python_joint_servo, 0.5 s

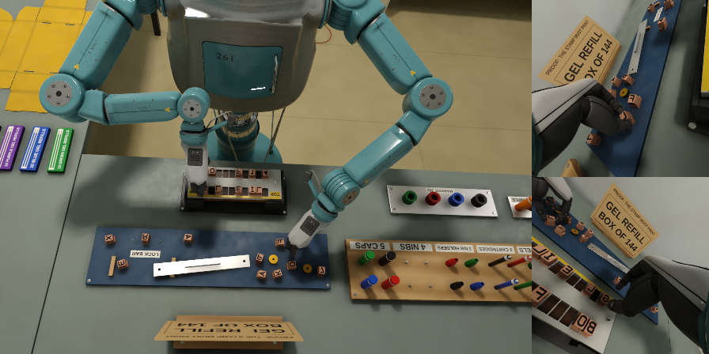R joints 71 33 -83 129 30 -98 89, 424 -90 110, 0 0 -100, 100 -2 0, 13, tips 15 27 124, 16 67 125, 7 44 66. L joints 84 43 -105 93 61 -32 27, 543 162 27, 0 0 -100, -79 62 0, 5, tips 15 -33 125, 15 -63 126, 6 -44 74. Torso joints 308. Base. Camera 860 -15 1017, -46 9 -89, 0 100 10
right.servo_j([1.236, 0.582, -1.457, 2.249, 0.529, -1.710, 1.553])
right.gripper.move(0.013)
right.move_thumb(0.015, 0.027, 0.124)
right.move_index(0.016, 0.067, 0.125)
right.move_middle(0.007, 0.044, 0.066)
left.servo_j([1.464, 0.752, -1.826, 1.622, 1.060, -0.563, 0.477])
left.gripper.move(0.005)
left.move_thumb(0.015, -0.033, 0.125)
left.move_index(0.015, -0.063, 0.126)
left.move_middle(0.006, -0.044, 0.074)
torso.move(0.308)
base.move(0.000, 0.000, 0.000)

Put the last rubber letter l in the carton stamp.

right.servo_j([1.219, 0.829, -1.402, 2.026, 0.581, -1.333, 1.294])
right.move_index(0.015, 0.068, 0.125)
right.move_middle(0.007, 0.044, 0.071)
left.servo_j([1.570, 0.806, -1.780, 1.814, 0.983, -0.761, 0.721])
left.gripper.move(0.000)
left.move_thumb(0.016, -0.041, 0.122)
left.move_index(0.016, -0.055, 0.123)
left.move_middle(0.006, -0.044, 0.069)
torso.move(0.309)
